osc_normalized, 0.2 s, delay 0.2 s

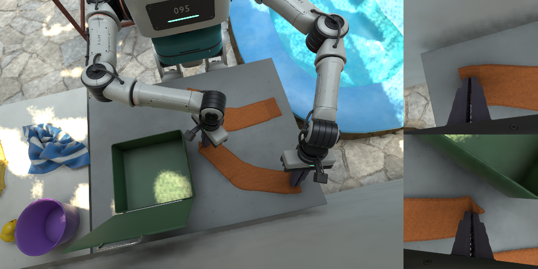R 498 -7 16, 8 -16 -98, -90 -43 0, 3. L 692 260 18, 35 -4 -94, -10 -99 0, 4. Base. Camera 711 2 748, -32 -2 -95, 18 98 -8

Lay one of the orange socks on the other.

[0.007, 0.007, 0.044, 0.000, 0.000, 0.000, 0.91, -0.007, -0.011, 0.044, -0.002, 0.002, 0.006, 0.92, 0.000, 0.000, 0.000]
